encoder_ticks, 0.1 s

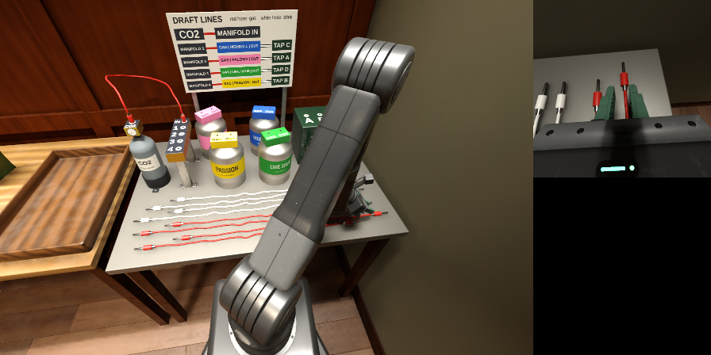R joints 40 50 118 -127 42 -13, 392 -382 53, 8 -76 -64, -99 -10 0, 21. Torso joints 403. Base. Head -2 45. Camera -88 -5 697, 71 -3 -71, -4 -100 0
2502,2617,3387,604,2524,1904,21,403,0,0,2048,2020,2560

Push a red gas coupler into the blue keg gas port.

2518,2633,3371,584,2522,1908,21,403,0,0,2048,2020,2560
